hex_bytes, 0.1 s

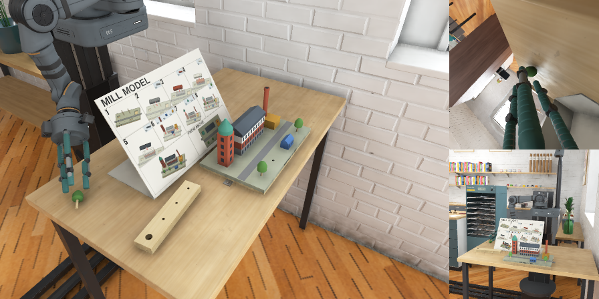R -406 602 624, 25 48 -84, -13 88 46, 44. Base. Camera 650, 0 61 79, 100 0 0

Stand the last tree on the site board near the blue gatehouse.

7FC82082A8058047E8B8E800800800
